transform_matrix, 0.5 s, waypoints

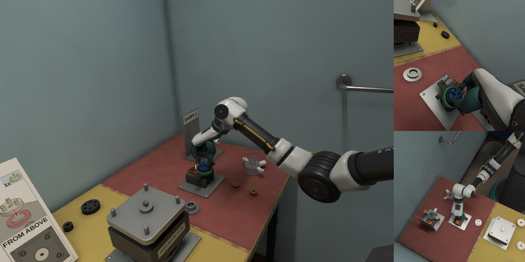R 635 -336 91, 1 2 -100, 94 34 2, 4, tips 15 32 124, 16 58 126, 6 45 63, -10 43 56, -22 41 51. Base. Camera 232 261 526, 53 -75 -40, -83 -55 -7
matrix: -0.338 0.941 0.012 0.635 0.941 0.338 0.016 -0.336 0.011 0.017 -1.000 0.091; gripper: 0.004; thumb: 0.015 0.032 0.124; index: 0.016 0.058 0.126; middle: 0.006 0.045 0.063; ring: -0.010 0.043 0.056; little: -0.022 0.041 0.051
base: 0.000 0.000 0.000

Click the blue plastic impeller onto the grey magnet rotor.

matrix: -0.338 0.941 0.009 0.635 0.941 0.338 0.015 -0.336 0.011 0.013 -1.000 0.089; gripper: 0.009; thumb: 0.015 0.027 0.124; index: 0.015 0.062 0.126; little: -0.021 0.041 0.051
